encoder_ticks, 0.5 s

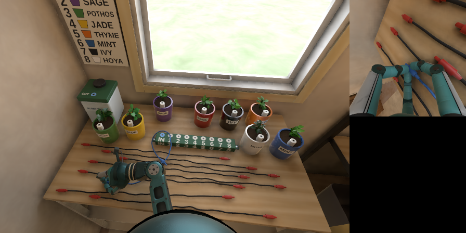R joints -21 -1 102 82 -76 103, 334 317 17, -6 70 -71, 7 -70 -71, 7, tips 0 -6 144, 13 7 150, -13 7 150. Torso joints 580. Base. Head 6 48. Camera 107 8 712, 66 7 -75, 11 -99 0
1809,2037,3213,2978,1187,3215,7,0,-6,144,13,7,150,-13,7,150,580,0,0,2048,2121,2599

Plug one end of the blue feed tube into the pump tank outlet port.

1819,2042,3286,2958,1164,3296,13,0,-8,145,17,10,152,-17,9,152,580,0,0,2048,2121,2599
